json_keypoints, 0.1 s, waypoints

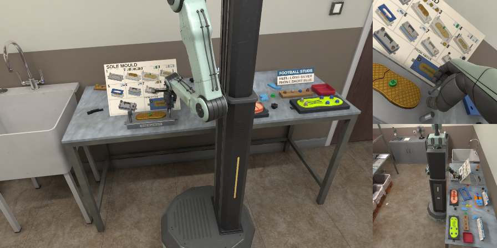R 172 -296 67, 5 -8 -100, 1 -100 8, 43, tips 20 26 148, 31 90 149, 8 87 150, -13 48 80. Base. Camera 180 1000 825, -7 -82 -57, -99 11 -4
{"arm": {"points": [166.0, -286.1, 186.8, 171.7, -264.6, 64.7, 172.2, -327.6, 70.0], "thumb": [19.9, 26.1, 148.5], "index": [30.6, 90.1, 149.5], "middle": [7.8, 86.9, 149.9], "ring": [-13.3, 48.2, 79.7]}, "base": [0.0, 0.0, 0.000]}

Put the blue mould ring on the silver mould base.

{"arm": {"points": [166.3, -286.1, 216.8, 171.8, -265.3, 94.8, 172.2, -326.9, 99.9], "thumb": [20.0, 26.1, 148.5], "index": [30.6, 86.7, 149.5], "middle": [8.3, 87.5, 149.2], "ring": [-13.3, 48.8, 79.3]}, "base": [0.1, 0.0, 0.000]}
